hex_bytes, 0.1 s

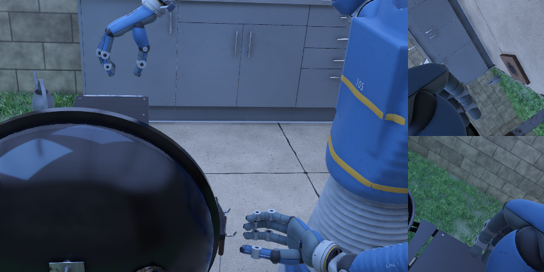R -243 539 1583, -3 100 -8, -99 -4 -10, 60, tips 26 32 198, 38 118 200, 7 118 200, -22 119 194. L 184 912 1163, -98 8 17, -18 -13 -98, 70, tips 26 -26 198, 37 -123 200, 6 -122 200, -22 -123 194. Camera 1469, 2 44 90, 100 -5 0

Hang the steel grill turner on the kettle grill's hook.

8028008008008007FF9C08008008008008008008008008008008008007F680279D7FF8008008AA800800800800800800800800800800800800
